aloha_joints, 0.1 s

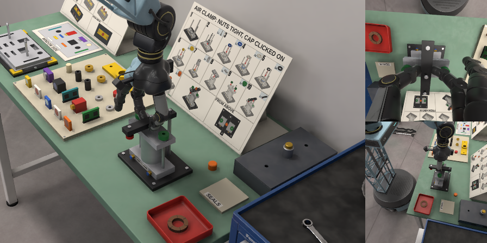R joints 57 39 49 114 -40 48 -75, 614 -193 162, -2 1 -100, -1 100 1, 19, tips 0 -22 175, 30 95 176, 0 20 177, -30 94 176. Torso joints 569. Base. Camera -7 -1116 981, 50 63 -60, 80 -60 4
[1.001, 0.676, 0.863, 1.985, -0.696, 0.832, -1.314, 0.13, 0.000, -0.022, 0.175, 0.030, 0.095, 0.176, 0.000, 0.020, 0.177, -0.030, 0.094, 0.176, 0.569, 0.000, 0.000, 0.000]

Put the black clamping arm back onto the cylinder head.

[1.001, 0.676, 0.863, 1.985, -0.697, 0.832, -1.315, 0.04, 0.000, -0.020, 0.174, 0.030, 0.094, 0.176, 0.000, 0.015, 0.176, -0.030, 0.094, 0.177, 0.569, 0.000, 0.000, 0.000]
